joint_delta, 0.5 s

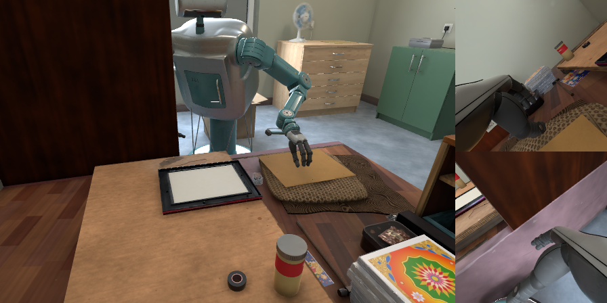R joints -14 36 -20 123 44 -31 44, 308 -102 30, -20 81 -54, 91 -4 -40, 96, tips 15 -12 123, 21 106 124, 4 106 125. L joints -31 31 25 126 142 40 -89, 394 544 128, 40 36 -84, -62 -57 -54, 41, tips 15 -19 124, 21 -75 125, 4 -75 125. Torso joints 15. Camera 1338 709 616, -80 -41 -44, -46 89 2

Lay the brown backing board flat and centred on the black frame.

R498500502503498499501500 L518541557350559442539501t500500500i500500500 T499
